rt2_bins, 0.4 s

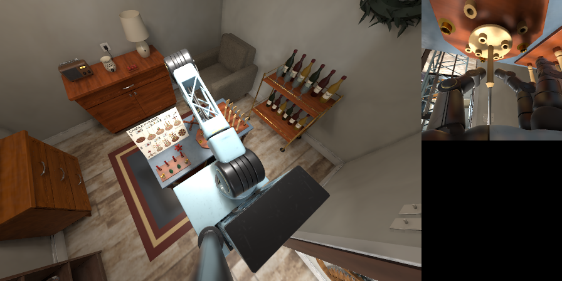R 567 -215 140, -59 -22 -78, 32 -95 3, 18, tips 0 -25 175, 30 99 175, 0 16 178, -30 99 175. Camera -6 166 1150, 40 -28 -87, -57 -82 0

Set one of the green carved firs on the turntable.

0 128 128 128 128 128 128 218 128 129 129 128 146 116 128 131 128 128 146 116
